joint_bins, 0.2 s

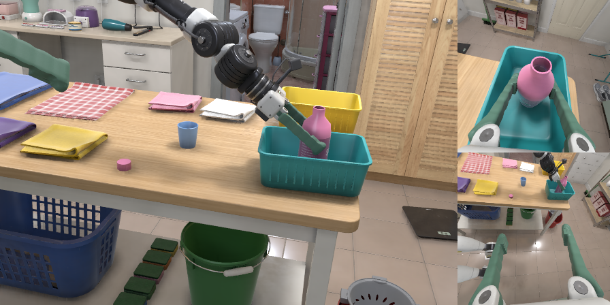R joints 124 44 -72 143 -54 -2 -85, 403 -20 1160, 17 75 -64, 95 4 30, 124. L joints 109 68 -105 91 -16 -23 -76, 740 548 920, 79 5 -62, 6 -100 0, 63. Torso joints 440. Camera 733 -414 1302, -18 89 -41, 97 22 5

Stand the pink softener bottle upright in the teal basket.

128 128 128 128 128 128 128 255 128 128 128 129 130 127 127 189 128
